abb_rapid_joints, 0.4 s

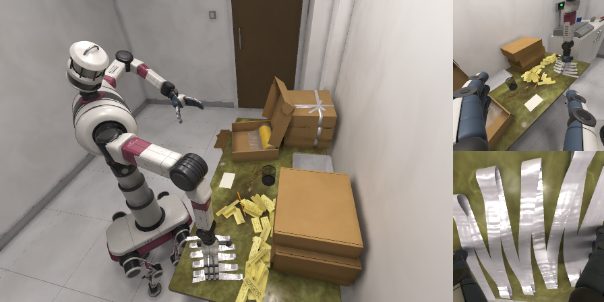R joints 94 57 -4 95 -13 3 75, 238 -545 -2, 0 0 -100, -50 -87 0, 126, tips 0 -103 125, 23 103 128, 0 103 128, -23 103 128. L joints 115 51 46 120 26 -18 -48, 467 48 418, 18 -92 -34, -96 -8 -28, 126, tips 0 76 145, 23 -74 147, 0 -74 147, -23 -74 147. Torso joints 333. Camera 106 -1087 1078, 34 69 -64, 86 -51 -9
T_ROB_R: MoveAbsJ [93.8,57.4,-4.0,95.0,-12.7,2.8,75.2], vmax, fine, tool0;
T_ROB_R: g_MoveTo 126.1;
T_ROB_R: Set_thumb [0.0,-103.0,124.8];
T_ROB_R: Set_index [23.0,102.8,128.3];
T_ROB_R: Set_middle [0.0,102.8,128.2];
T_ROB_R: Set_ring [-23.0,102.8,128.3];
T_ROB_L: MoveAbsJ [115.2,51.4,45.8,120.1,25.9,-17.5,-48.1], vmax, fine, tool0;
T_ROB_L: g_MoveTo 126.1;
T_ROB_L: Set_thumb [0.0,75.8,144.9];
T_ROB_L: Set_index [23.0,-74.1,146.5];
T_ROB_L: Set_middle [0.0,-74.1,146.5];
T_ROB_L: Set_ring [-23.0,-74.1,146.5];
Set_torso [333.3];

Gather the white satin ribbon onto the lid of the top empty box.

T_ROB_R: MoveAbsJ [93.6,57.6,-3.5,94.7,-12.9,2.6,75.1], vmax, fine, tool0;
T_ROB_R: Set_thumb [0.0,-90.0,135.8];
T_ROB_R: Set_index [23.0,88.8,137.3];
T_ROB_R: Set_middle [0.0,88.8,137.3];
T_ROB_R: Set_ring [-23.0,88.7,137.3];
T_ROB_L: MoveAbsJ [115.1,51.2,45.9,120.0,25.9,-17.5,-48.1], vmax, fine, tool0;
